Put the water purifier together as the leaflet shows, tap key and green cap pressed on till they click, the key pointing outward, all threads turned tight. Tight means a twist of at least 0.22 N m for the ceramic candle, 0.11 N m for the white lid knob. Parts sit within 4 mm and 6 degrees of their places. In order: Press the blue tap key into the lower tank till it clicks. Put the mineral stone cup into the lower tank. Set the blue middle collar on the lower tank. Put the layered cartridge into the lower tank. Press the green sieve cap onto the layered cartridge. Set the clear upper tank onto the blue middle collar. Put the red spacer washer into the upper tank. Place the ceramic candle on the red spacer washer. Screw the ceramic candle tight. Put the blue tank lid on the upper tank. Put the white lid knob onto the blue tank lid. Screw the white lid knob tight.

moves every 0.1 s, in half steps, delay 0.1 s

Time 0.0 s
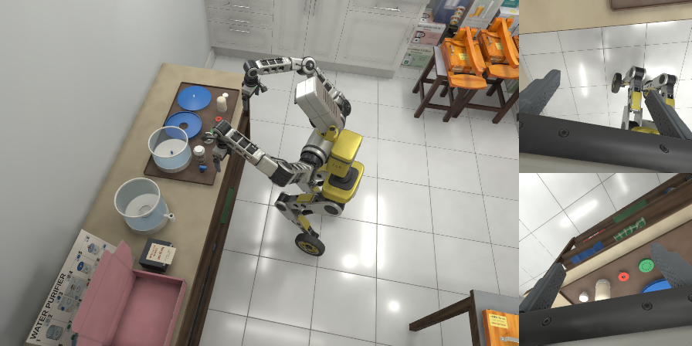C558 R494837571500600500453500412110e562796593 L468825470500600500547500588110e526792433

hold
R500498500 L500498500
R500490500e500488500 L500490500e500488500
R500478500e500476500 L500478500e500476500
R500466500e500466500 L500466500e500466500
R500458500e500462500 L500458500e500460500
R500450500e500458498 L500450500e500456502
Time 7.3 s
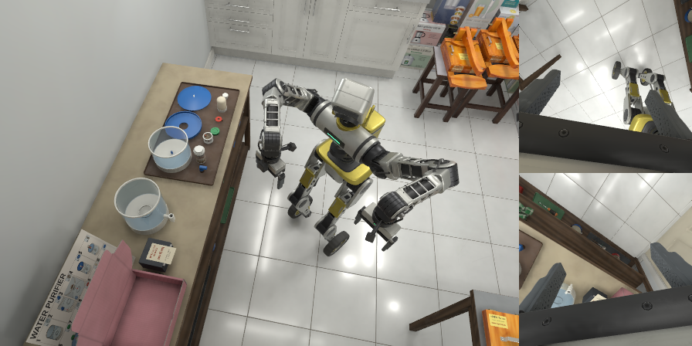C558 R511786424500600500563500422110e519746496 L594774360500600500437500578110e653741402

B568499483
B570499482
B571499482
B570499483
L500500500 B569499483
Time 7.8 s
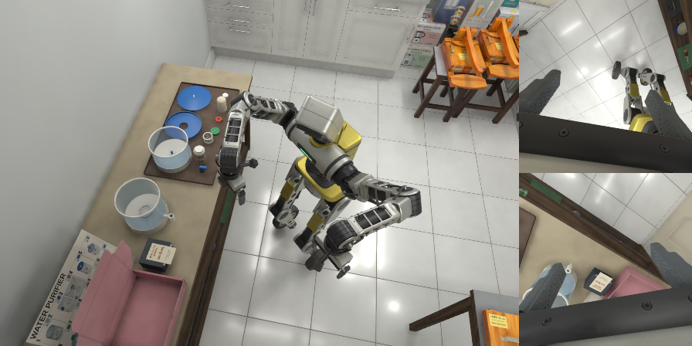C558 R473786406500600500557500418110e484746476 L550774336500600500443500582110e610741371

R501500502 B567499483
B563499484
B558499485
B554499487
B548500488
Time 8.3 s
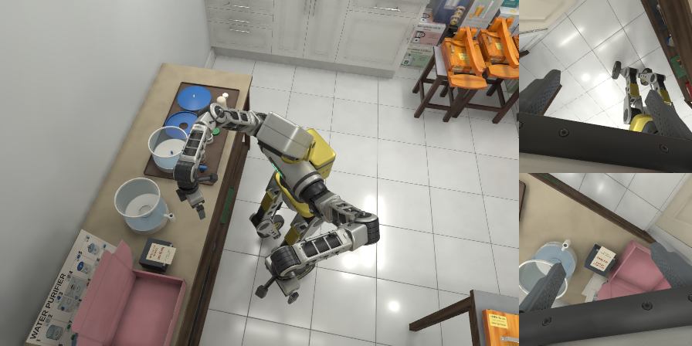C558 R444786395500600500552500415110e461746465 L518774321500600500447500585110e582741354

B541500490
B534500492
B526499494
B518500495
B509500497
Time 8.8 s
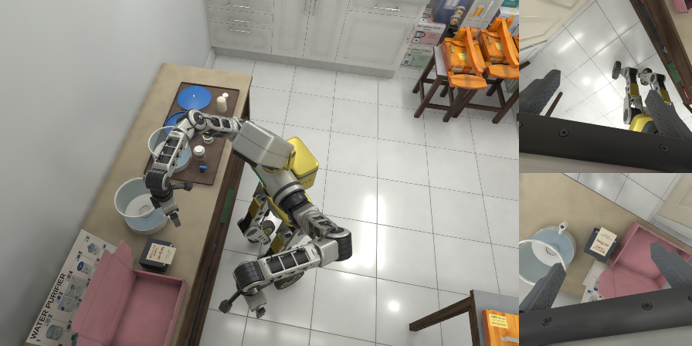C558 R425786388500600500550500413110e443746457 L497774312500600500450500587110e560741342

hold
hold
hold
hold
hold
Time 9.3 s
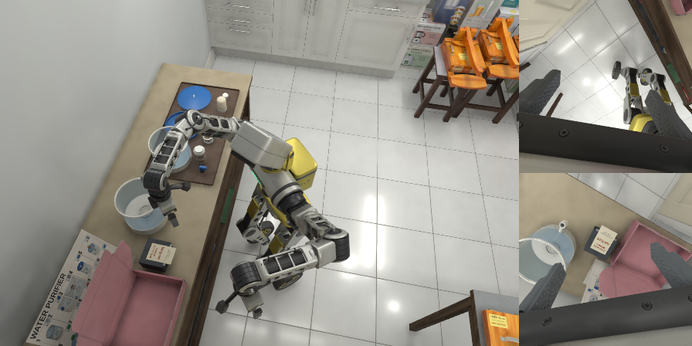C558 R425786388500600500549500413110e441746457 L496774312500600500450500587110e558741341

hold
hold
R500514520500488500496
R502530544500472500488
R505548575500454500500
R507564596500442500492e458508609
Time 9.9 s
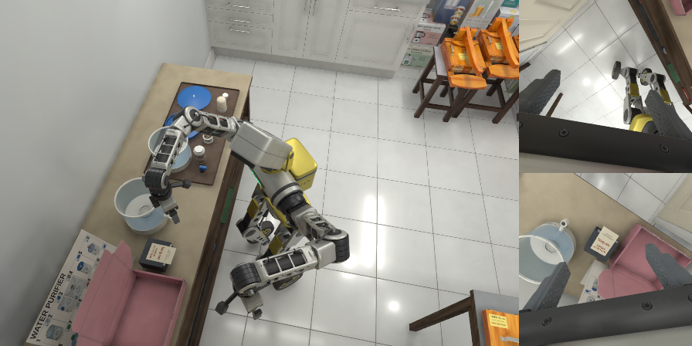C558 R425789392500600500558500418098e438745462 L496774311500600500450500587110e558741341

R506574609500434500500e460520618
R507578613500430500491e463534618
R509578615502428499500e469544616
R509578615502428499491e478552611
R509578615502428499500e488560611
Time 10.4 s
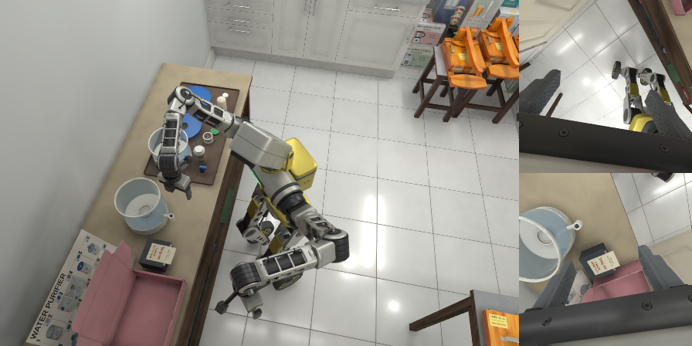C558 R426809421499600499594500466081e428752493 L495774312500600500451500587110e558741341

R509578615502428499491e498568611
R509578615503428500500e509576612
R507580616503428500492e523582614
R507578616500428500500e543588614
R509578615500430500491
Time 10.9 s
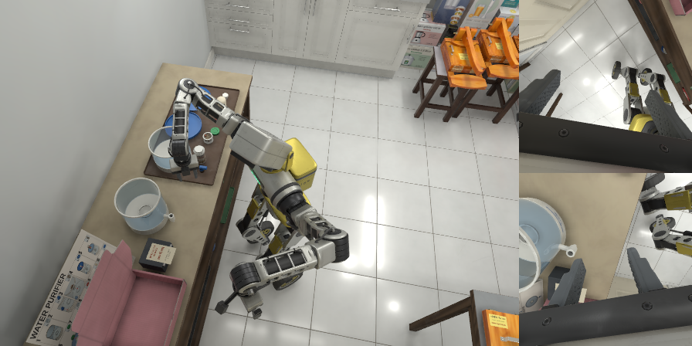C558 R428830452500600500594500533055e429772524 L495774312500600500451500587110e558741341

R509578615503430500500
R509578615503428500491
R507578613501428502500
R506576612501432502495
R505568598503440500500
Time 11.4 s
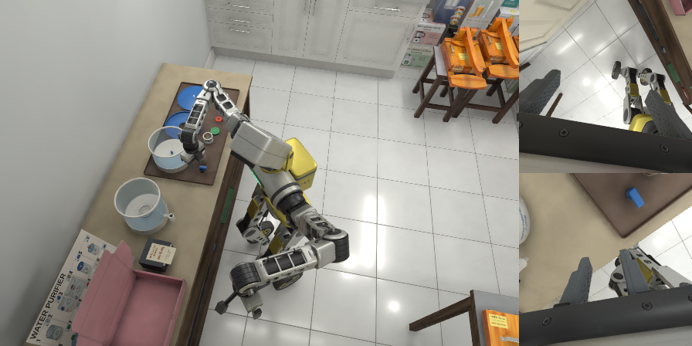C558 R430852483500600499554501584037e453800552 L495774312500600500450500587110e558741341

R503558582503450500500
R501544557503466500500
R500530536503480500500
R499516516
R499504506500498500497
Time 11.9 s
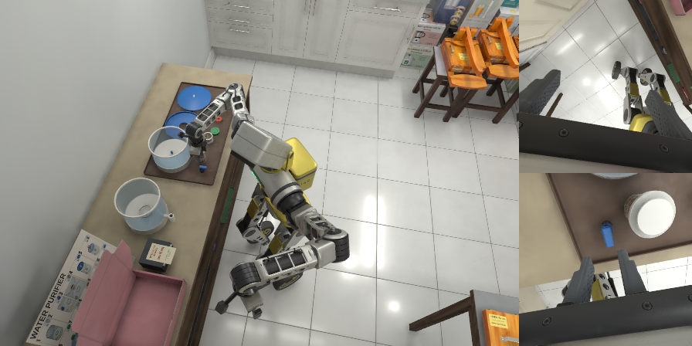C558 R431866502500600500516500599032e476810558 L496774312500600500450500587110e558741341

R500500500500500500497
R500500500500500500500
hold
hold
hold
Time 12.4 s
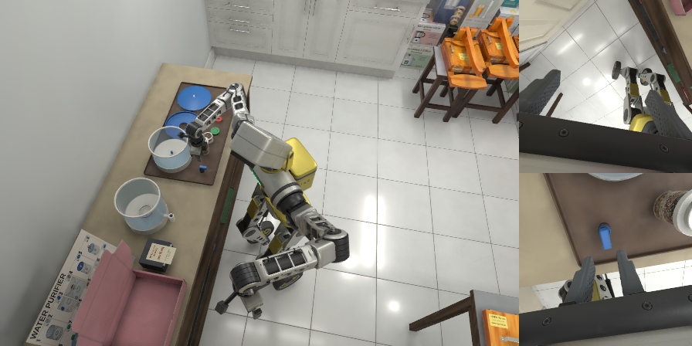C558 R431866502500600500515500599029e477810559 L495774312500600500450500587110e558741341

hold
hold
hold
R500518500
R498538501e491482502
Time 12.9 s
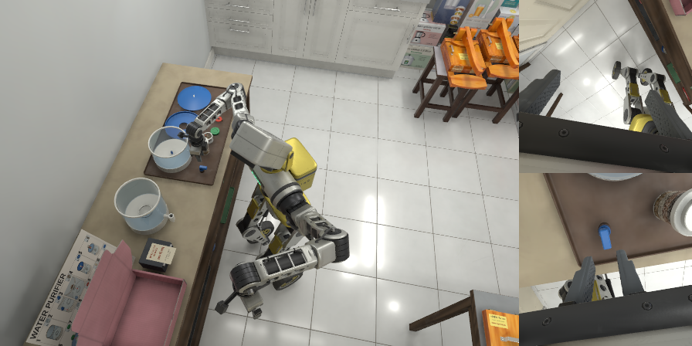C558 R431866502500600500515500599029e477810559 L495774312500600500450500587110e558741341

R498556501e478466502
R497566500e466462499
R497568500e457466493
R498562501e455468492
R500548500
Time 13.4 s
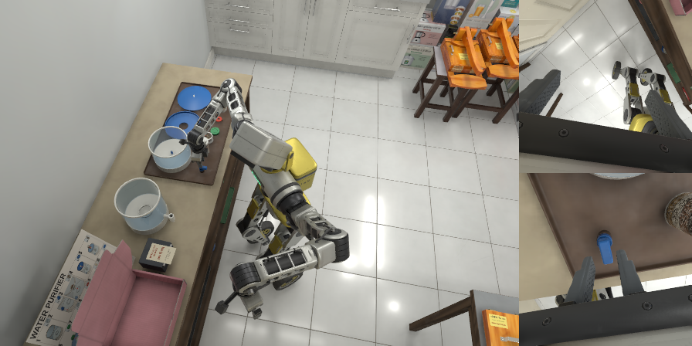C558 R431883502500600500515500599029e467800558 L495774312500600500450500587110e558741341

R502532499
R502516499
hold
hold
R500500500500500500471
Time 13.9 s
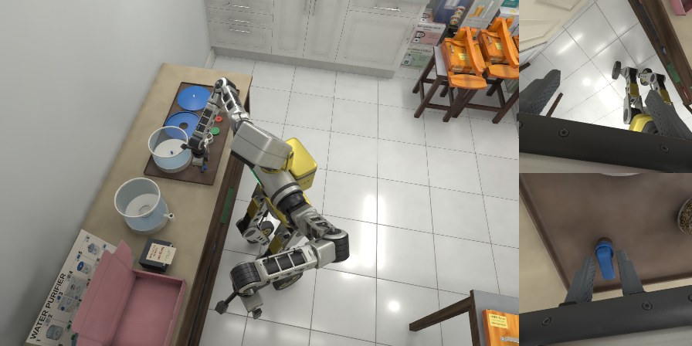C558 R431889502500600500515500599029e464800557 L495774312500600500450500587110e558741341

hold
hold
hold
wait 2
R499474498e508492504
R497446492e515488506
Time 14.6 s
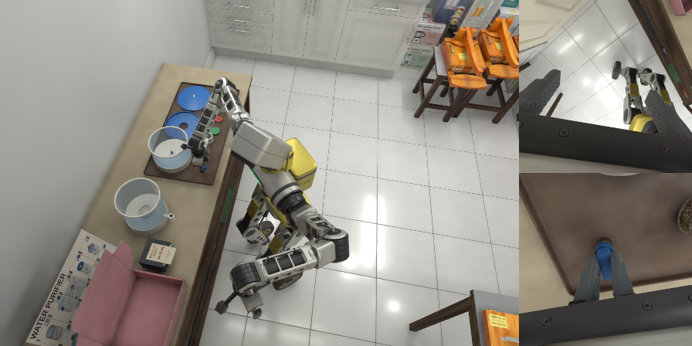C558 R431889502500600500515500599015e464800557 L495774312500600500450500587110e558741341

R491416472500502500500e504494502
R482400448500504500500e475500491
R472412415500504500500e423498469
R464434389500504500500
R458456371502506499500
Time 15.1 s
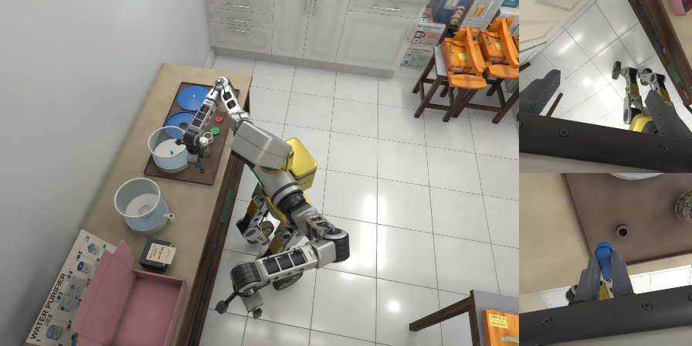C558 R427868491500600500518500598015e459798555 L496774312500600500450500587110e558741341

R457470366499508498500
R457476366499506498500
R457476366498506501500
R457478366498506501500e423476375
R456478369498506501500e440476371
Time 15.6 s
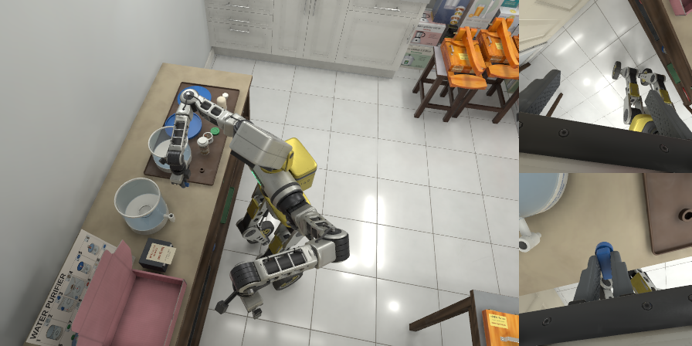C558 R416859456500600501523499597015e425792526 L495774312500600500450500587110e558741341

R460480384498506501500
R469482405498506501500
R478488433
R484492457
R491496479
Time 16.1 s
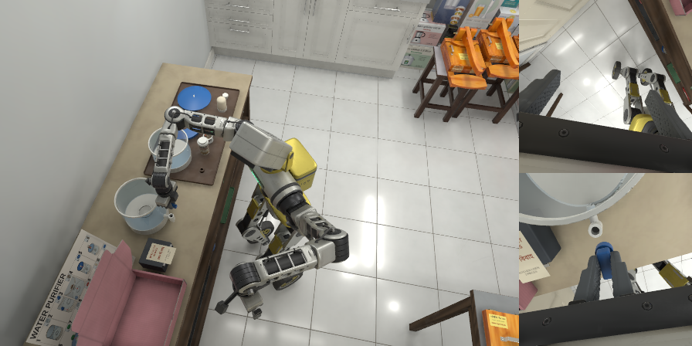C558 R407854428501600500528499596015e415789498 L495774311500600500451500587110e558741341

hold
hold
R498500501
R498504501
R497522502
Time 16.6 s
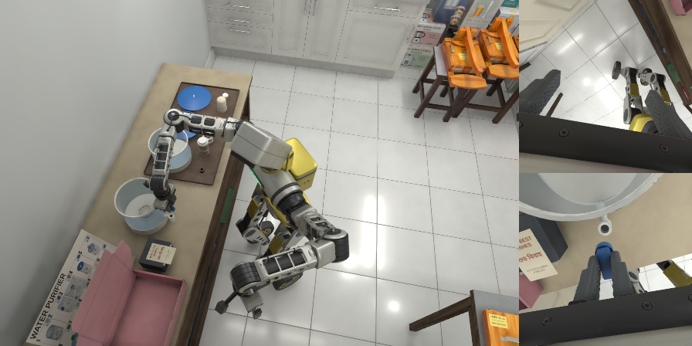C558 R406854425500600500528500596015e414789496 L495774312500600500450500587110e558741341

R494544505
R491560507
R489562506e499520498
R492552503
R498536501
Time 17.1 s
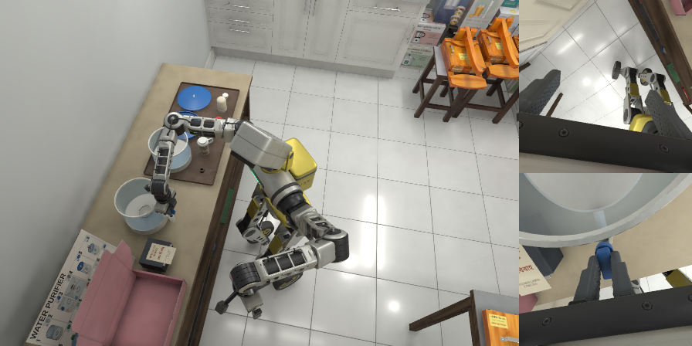C558 R404867426500600500528500596015e414794495 L495774312500600500450500587110e558741341

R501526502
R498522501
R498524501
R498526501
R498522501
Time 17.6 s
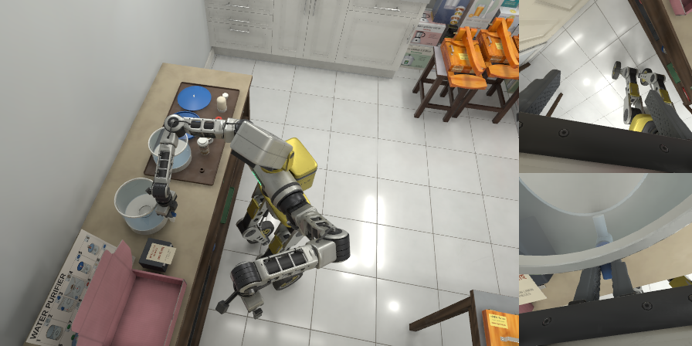C558 R404872426500600500528500596015e414796495 L496774312500600500450500587110e558741341

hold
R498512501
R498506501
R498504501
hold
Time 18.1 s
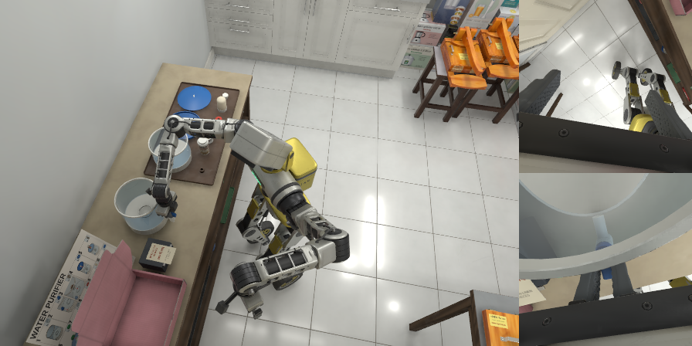C558 R404872426500600500528500596015e414796495 L496774312500600500450500587110e558741341

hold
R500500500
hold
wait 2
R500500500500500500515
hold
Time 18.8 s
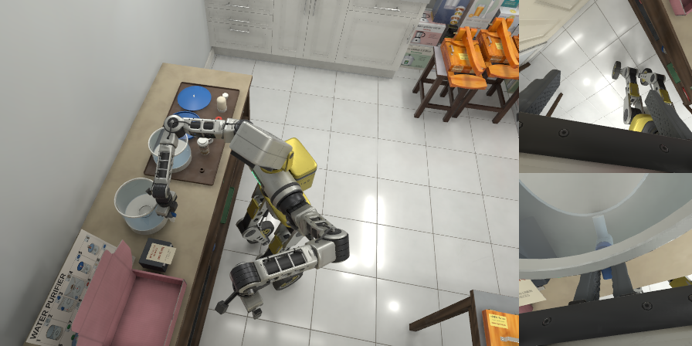C558 R404872426500600500528500596015e414796495 L495774312500600500450500587110e558741341

hold
hold
R500492500
R500474503500502500500
R496448508
R492416516500504500500
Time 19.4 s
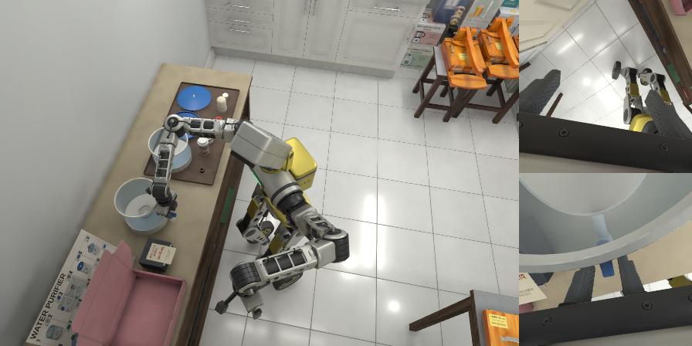C558 R404869426500600500529500596030e414795495 L495774312500600500450500587110e558741341

R492396532500506500503
R487396555500512500500e517452558
R484416584500518500507
R481452609502524499500
R480484624502526499508
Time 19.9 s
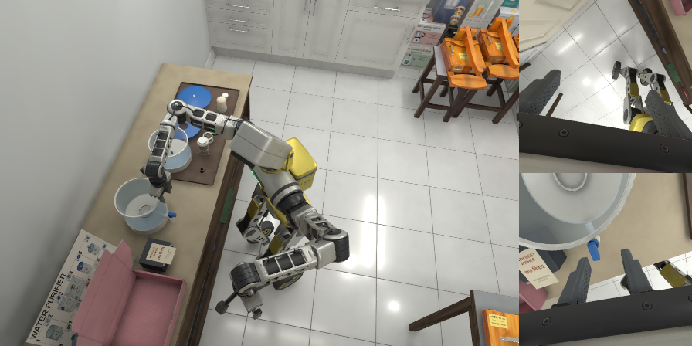C558 R400843441499600499539501592040e420785514 L496774311500600500450500587110e558741341

R482498630500528500500
R488504631501528502508
R497510629503528500500
R507516629503528500507
R518520630504528502500
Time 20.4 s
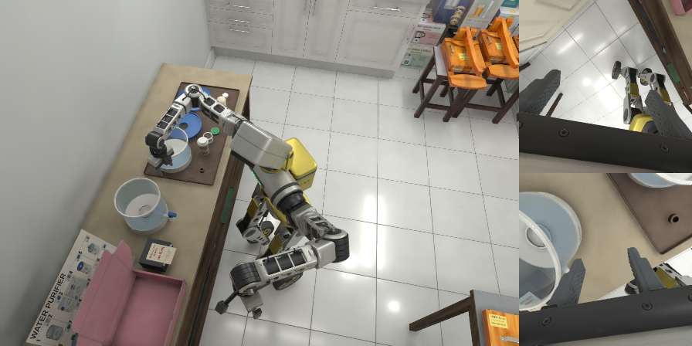C558 R397843473499600500560501580056e433790536 L495774312500600500450500587110e558741341

R528520627505528504507
R537520623505528504500
R543520621505528504506e606536552
R547518623506528505500e610540541
R552518619508526504500e613538531
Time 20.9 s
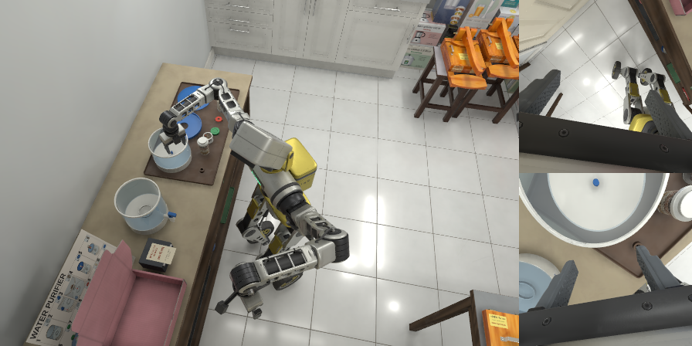C558 R405849507496600504579500562076e459799555 L495774312500600500450500587110e558741341

R558520617508526504500
R564526612508524504500
R567540605510522503500e611512502
R561560592510520503503e596516493
R552584573510518503500e578516490
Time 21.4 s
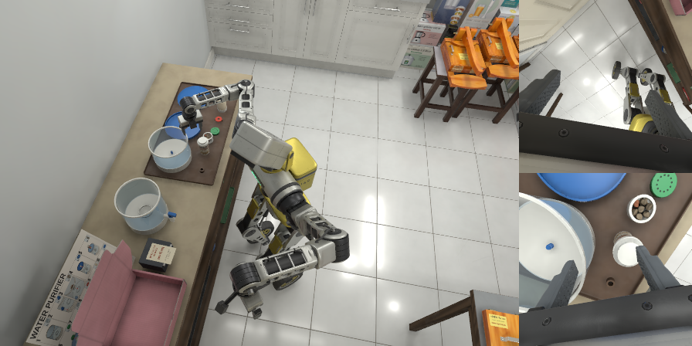C558 R421856538494599512591500542076e491806560 L496774312500600500450500587110e558741341

R543592558508514504500e555506490
R534584544507510502500e533494494
R527568532506506501500e516478501
R519548521503504500500e504468505
R511528514e491472505
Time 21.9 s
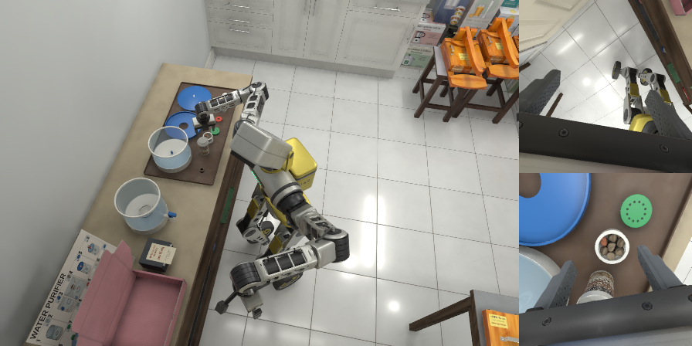C558 R432878553494598519595500531079e504806558 L495774312500600500450500587110e558741341

R505512506500502500500e497486502
Re498494501
hold
hold
R497518500
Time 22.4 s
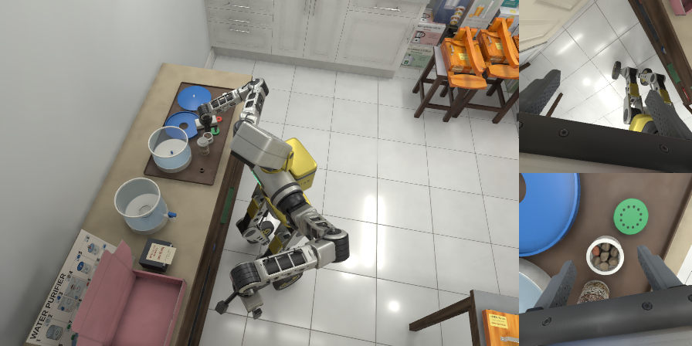C558 R434881555494598520596500529079e503802559 L496774312500600500450500587110e558741341

R497536500
R498538501e490516500
R500530500
R500516500
hold
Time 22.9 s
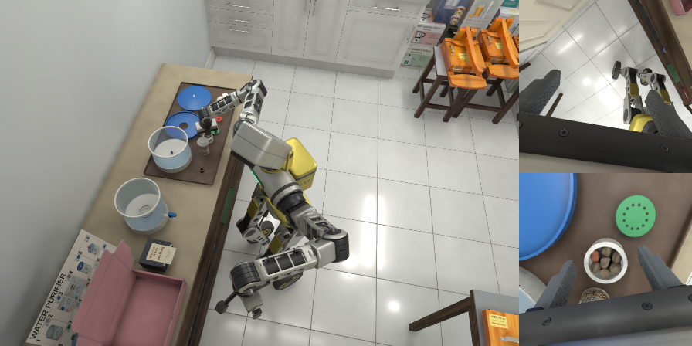C558 R434889555494598520596500529079e501805559 L495774312500600500451500587110e558741341

hold
R500500500500500500471
hold
hold
hold
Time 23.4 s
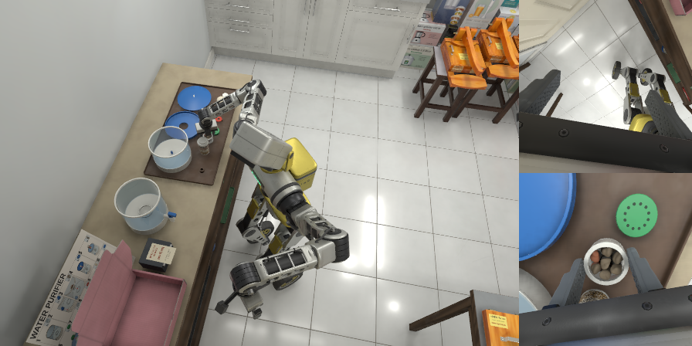C558 R434889555494598520596500529054e500805559 L495774312500600500450500587110e558741341

hold
R501500502500500500495
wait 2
R500500500
R500496500
R499476498
R496448495
R486416483e510486500
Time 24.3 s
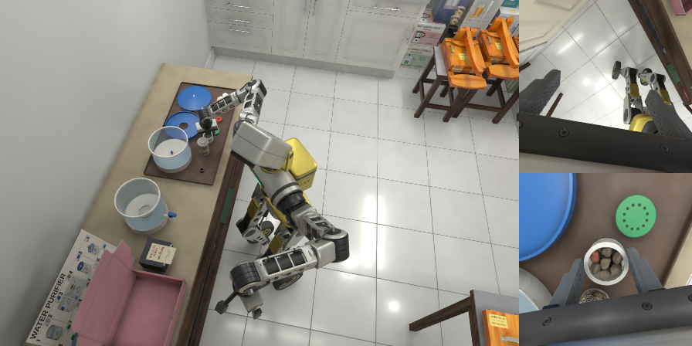C558 R434887555494598520596500529054e501804559 L495774312500600500450500587110e558741341

R475392471e498488501
R464380460e477484506
R456380450e453486508
R448388439e431494508
R440402430e408494506
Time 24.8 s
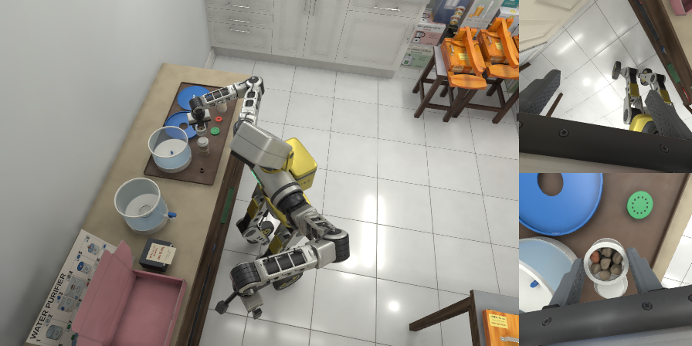C558 R426859547494598520596500529054e497800560 L496774312500600500450500587110e558741341

R430432413e381494497
R420462397
R417478387
R422484383
R425484384
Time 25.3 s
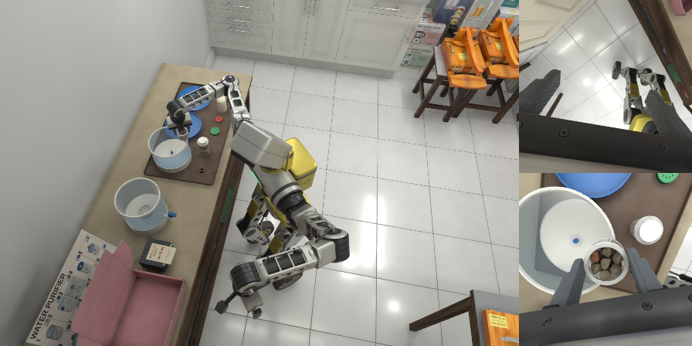C558 R407843522495598520596499529054e466797557 L495774312500600500450500587110e558741341

R427484384
R429484380
R434484376
R438482376e411486402
R441482376e421480392
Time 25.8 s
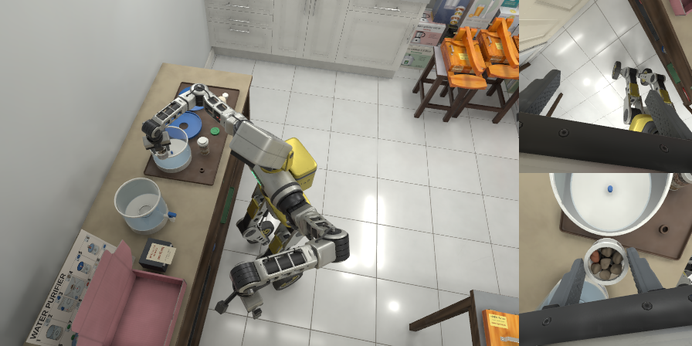C558 R388839490495598520596499529054e433793537 L495774312500600500450500587110e558741341

R444482373
R449486373
R454500373
R459516380
R469538402
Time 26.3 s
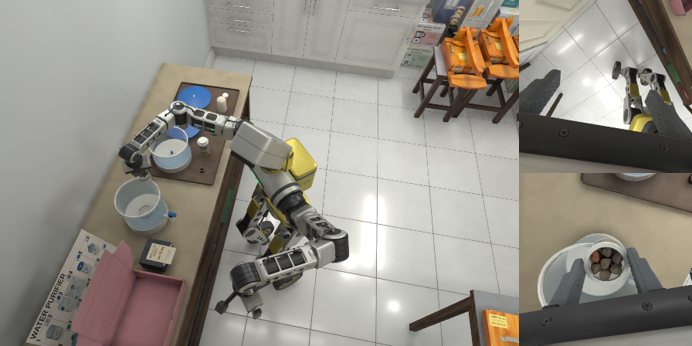C558 R374836456495598520596499529054e416790505 L495774312500600500451500587110e558741341

R480556429
R486550455
R492534473
R496516488
hold
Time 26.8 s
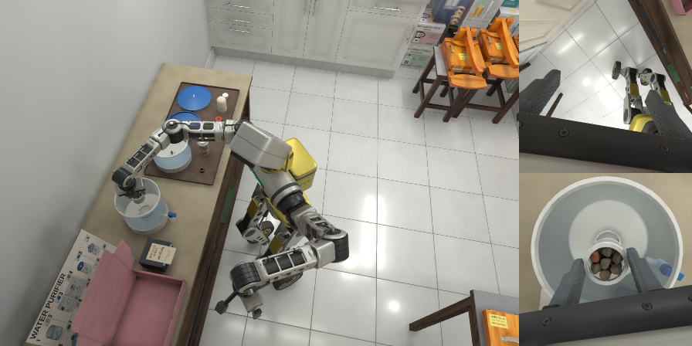C558 R369847438494598520596500529054e413795486 L495774312500600500451500587110e558741341

hold
hold
R498520501
R500542500e500512500
R501558502
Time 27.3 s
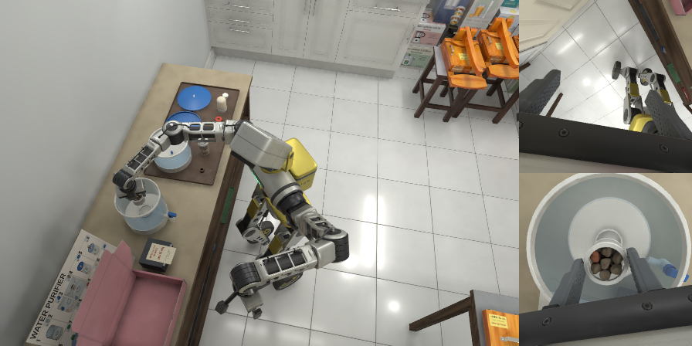C558 R369851437494598520596500529054e413796486 L496774312500600500450500587110e558741341

R501564502
R500570503
R498570501
R500566500
R500560500
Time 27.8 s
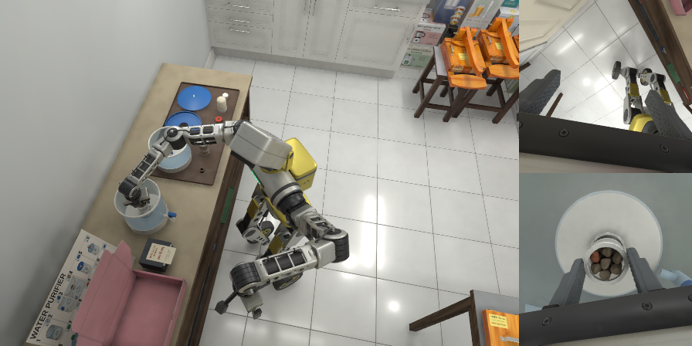C558 R369869438494598520596500529054e414803485 L495774312500600500450500587110e558741341

R500544500
R500528500
R502512499
hold
R500498500
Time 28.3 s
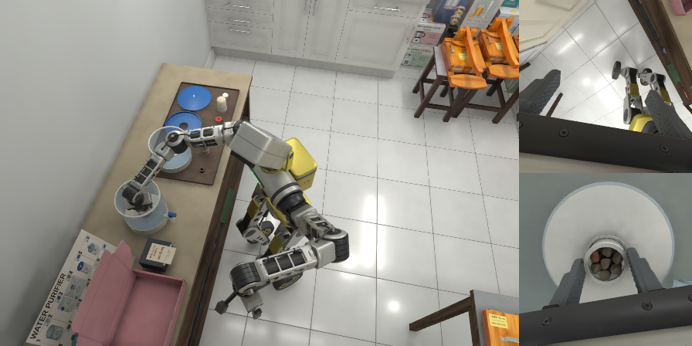C558 R369878438494598520596500529054e415808483 L495774312500600500450500587110e558741341

hold
R500500500500500500514
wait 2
R500500500
R500496500
R500476500
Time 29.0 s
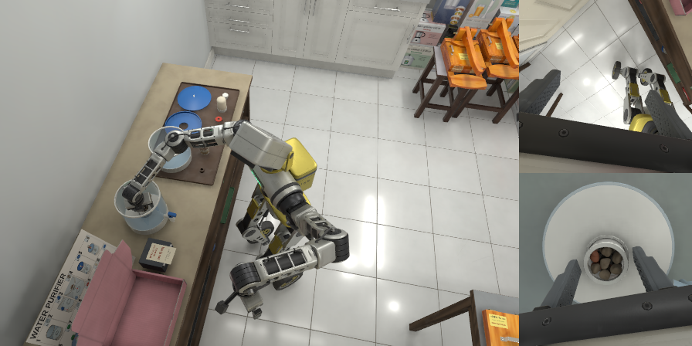C558 R369878438494598520596500529068e415809483 L495774312500600500450500587110e558741341

R500450500e495472506
R500416503e495454516
R502390509e496446524
R508376519496500498500e498446540
R514382540493500498505e501450557
